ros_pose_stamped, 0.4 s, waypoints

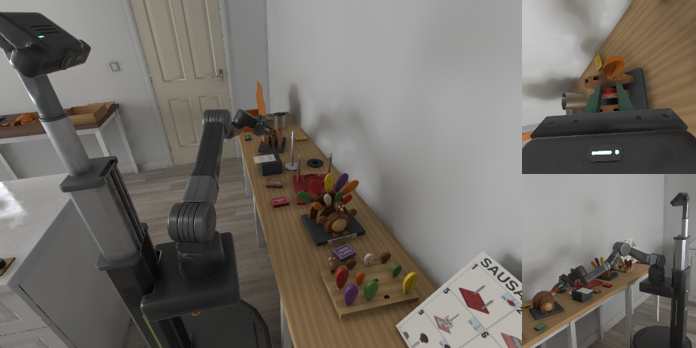R 474 776 146, 75 32 -58, -26 -66 -70, 27. Base. Camera 186 -610 744, 13 84 -53, 98 -19 -5
pose: {position: {x: 0.4740, y: 0.7763, z: 0.1464}, orientation: {x: -0.844, y: 0.277, z: -0.345, w: 0.302}}
gripper: {position: 0.0267}
base: {forward: 0.0000, left: 0.0000, turn_left: 0.000}

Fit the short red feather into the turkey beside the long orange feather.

pose: {position: {x: 0.4814, y: 0.7830, z: 0.1404}, orientation: {x: -0.844, y: 0.276, z: -0.344, w: 0.305}}
gripper: {position: 0.0000}
base: {forward: 0.0001, left: -0.0002, turn_left: 0.000}
